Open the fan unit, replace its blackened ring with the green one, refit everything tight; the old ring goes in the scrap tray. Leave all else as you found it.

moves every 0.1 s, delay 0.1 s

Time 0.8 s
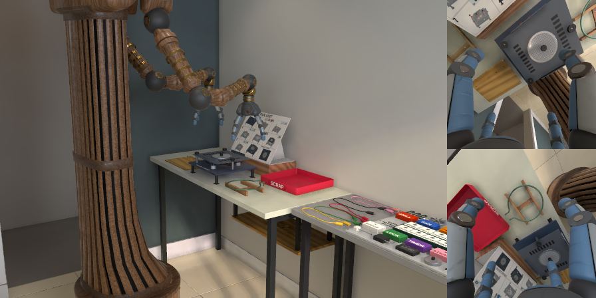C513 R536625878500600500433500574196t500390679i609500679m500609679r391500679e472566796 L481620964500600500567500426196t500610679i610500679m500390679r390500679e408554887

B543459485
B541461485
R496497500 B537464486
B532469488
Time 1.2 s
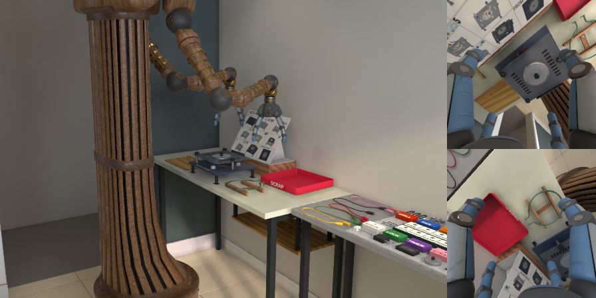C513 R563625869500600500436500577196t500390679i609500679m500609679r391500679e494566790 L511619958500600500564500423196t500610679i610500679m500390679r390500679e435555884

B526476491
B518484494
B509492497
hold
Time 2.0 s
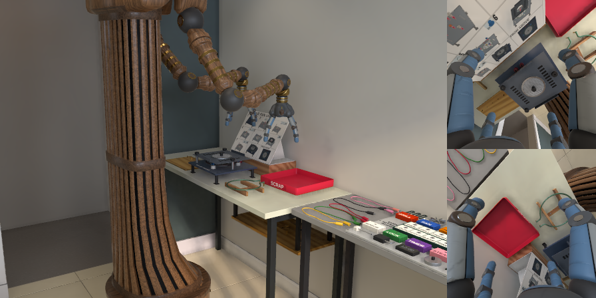C513 R575624864500600500438500579196t500390679i609500679m500609679r391500679e509566785 L526619954500600500562500422196t500610679i610500679m500390679r390500679e452555881

hold
hold
hold
hold
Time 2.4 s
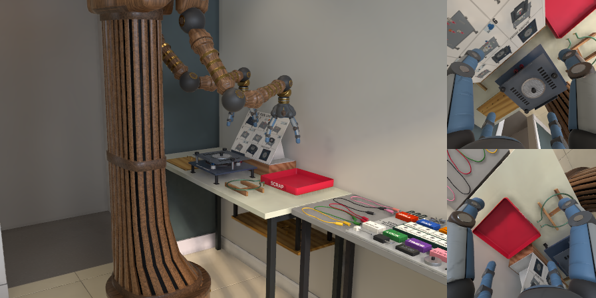C513 R577625864500600500438500579196t500390679i609500679m500609679r391500679e509566785 L528620954499600500562500421196t500610679i610500679m500390679r390500679e452554882

R492497504500507500500t500503500i497500500m500497500r503500500e503498500 L495499506500514500500t500497500i497500500m500503500r504500500
R488497508500515500500t500509500i491500500m500491500r509500500e505496499 L494500512500530500500t500491500i491500500m500509500r509500500
R485497512500518500500t500512500i488500500m500488500r512500500e508494497 L492502517499537500500t500488500i488500500m500512500r512500500
R482497514500518500500t500510500i489500500m500489500r511500500e510492496 L491502520499539500500t500490500i489500500m500511500r511500500
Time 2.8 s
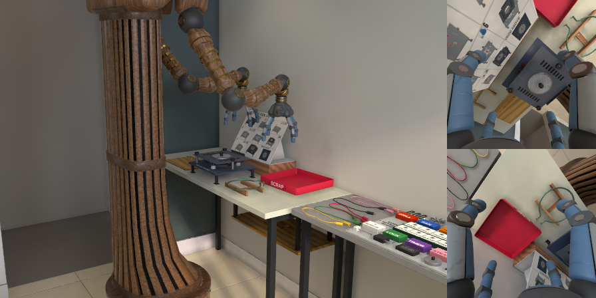C513 R573624866500600500451500587187t500397679i603500679m500603679r397500679e510565785 L526619957499600500536500407188t500604679i603500679m500397679r397500679e451558885

R480496515500519500500t500507500i489500500m500489500r511500500e510492497 L490502522499542499500t500493500i489500500m500511500r511500500
R478496515500521500500t500505500i489500500m500489500r511500500e511492499 L489501523499545499500t500495500i489500500m500511500r511500500
R477496516500522500500t500505500i489500500m500489500r511500500e511493500 L488501523500547499500t500495500i489500500m500511500r511500500
R478496515500523500500t500506500i489500500m500489500r511500500e511493501 L488502522500548500500t500494500i489500500m500511500r511500500
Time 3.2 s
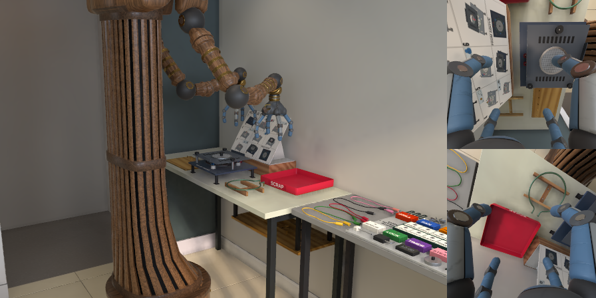C513 R565623874501600500480501598163t500407679i589500679m500589679r411500679e513562783 L522620968500600500469500405164t500593679i589500679m500411679r411500679e447567897

R479496514500523501500t500508500i489500500m500489500r511500500e511494503 L489502521500548500500t500492500i489500500m500511500r511500500
R481497514500522501500t500508500i489500500m500489500r511500500e510496504 L490501521499548500500t500492500i489500500m500511500r512500500
R481497514501522500500t500509500i489500500m500489500r511500500e504502507 L490501521499547500500t500491500i488500500m500512500r512500500
R481496514501522500500t500509500i489500500m500489500r511500500e502503508 L490502520500546499500t500491500i488500500m500512500r512500500
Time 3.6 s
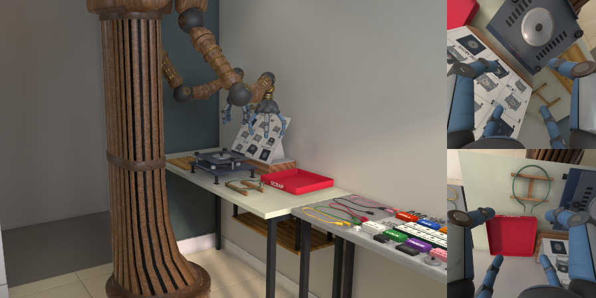C513 R557621880500600499516501599141t500416679i576500679m500576679r424500679e518560784 L518621977499600500412499452141t500584679i577500679m500423679r424500679e441574910

R481496514500522501500t500509500i488500500m500488500r512500500e506500508 L490502519500546499500t500491500i488500500m500512500r512500500
R481496513500522501500t500509500i488500500m500488500r512500500e508499508 L490501520500546499500t500491500i488500500m500512500r512500500
R481497513500523500500t500509500i488500500m500488500r512500500e503503509 L490501520499545500500t500491500i488500500m500512500r512500500
R481497513500523500500t500511500i488500500m500488500r512500500e503503510 L490501520500545500500t500489500i488500500m500512500r512500500
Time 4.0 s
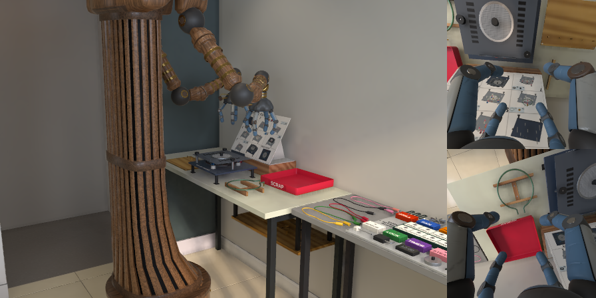C513 R549620887500600500549500587116t500427679i563500679m500563679r437500679e519561787 L515622986499600500403499522116t500573679i562500679m500438679r438500679e437578921

R481497514500523500500t500512500i487500500m500487500r513500500e506501510 L491501520500545499500t500488500i488500500m500512500r512500500
R481497514500524500500t500512500i487500500m500487500r513500500e506502511 L490501520500544499500t500488500i487500500m500513500r513500500
R480496514500524500500t500513500i487500500m500487500r513500500e508500511 L490501520500543500500t500488500i487500500m500513500r513500500
R479496514500525500500t500513500i487500500m500487500r513500500e511497511 L489501521500543500500t500487500i487500500m500513500r513500500
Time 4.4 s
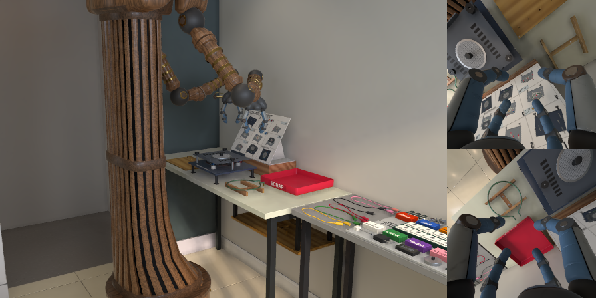C513 R541619893500600500578500563087t500442679i548500679m500548679r452500679e521562791 L511623995499600500440500580087t500559679i548500679m500452679r453500679e434579929

R479496515500526500500t500513499i487500499m500487499r513500499e512497513 L489501522500543499500t500487500i487500500m500513500r513500500
R479496516500526500500t500513499i494500499m500494499r506500499e511498514 L489502523500541499500t500487500i494500500m500506500r506500500
R478496515501526501500t500513500i494500500m500494500r506500500e511498514 L489502523501538500500t500487500i494500500m500506500r506500500
R478496515501525501500t500512500i496500500m500496500r504500500e511497515 L487501526501531500500t500487499i496500499m500504499
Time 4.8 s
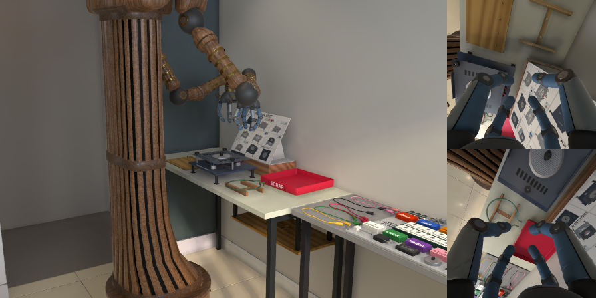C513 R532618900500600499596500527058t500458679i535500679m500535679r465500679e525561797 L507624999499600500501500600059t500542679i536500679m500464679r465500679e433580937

R479496515500525500500t500503498i492500497m500492497r508500497e512497517 L485501532500522499500t500495497i489500496m500512496r511500496
R478496516500524500500t500501500i499500500m500499500r501500500e512496519 L483502539500512499500t500499500i499500500m500501500r502500500
R478497516500523500500t500503500i496500499m500496499r504500499e512496519 L480504545t500498500i497500499m500503499r504500499
R479497515500523500500t500514496i484500493m500484493r516500493e512496519 L478504547t500489496i488500494m500512494r513500494
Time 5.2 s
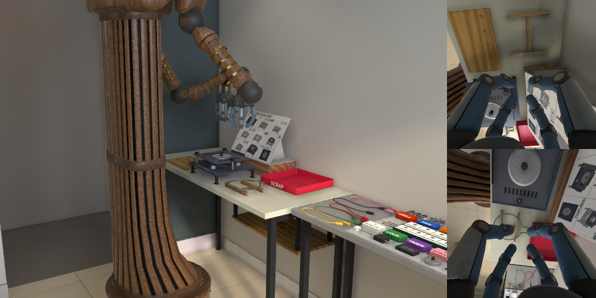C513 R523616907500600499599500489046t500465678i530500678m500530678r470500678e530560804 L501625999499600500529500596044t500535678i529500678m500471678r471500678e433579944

R479496515500522500500t500500501i501500501m500501501r499500501e513495520 L478503547t500500501i502500501m500498501r497500501
R480496514501520500500t500499501i505500502m500505502r495500502e512495519 L478503548t500501501r494500502
R482497512501519500500e501504516 L479503548t500504503
R486497509500518500500e489513513 L481503542r496500501
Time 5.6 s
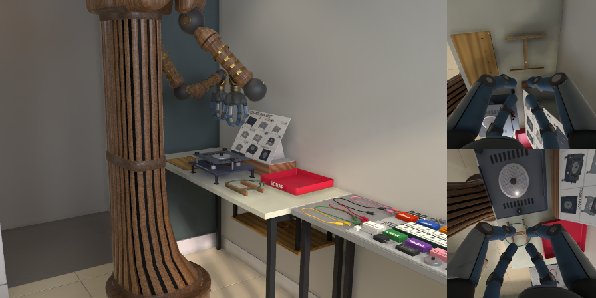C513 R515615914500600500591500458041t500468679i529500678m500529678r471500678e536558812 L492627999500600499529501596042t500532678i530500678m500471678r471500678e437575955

R489498506500517501500e485515510 L483502535
R493499503500512500500 L489500522501503500500e499494519
L496498508501508500500e488501515
R499499499 L500498500501510500500e478505515
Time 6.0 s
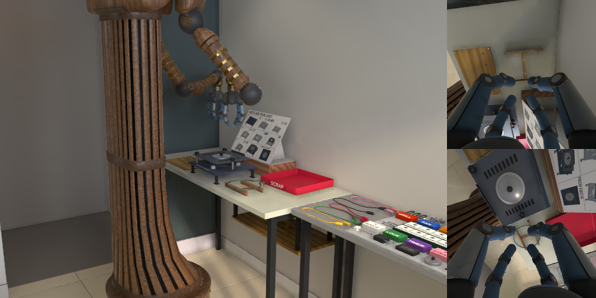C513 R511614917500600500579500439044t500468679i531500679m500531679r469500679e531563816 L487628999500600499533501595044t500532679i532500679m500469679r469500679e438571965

L500499498501511499500e474505518
L499500499500511499500e473504519
L499500499500511499500e474501521
L499500499500511499500e474500522
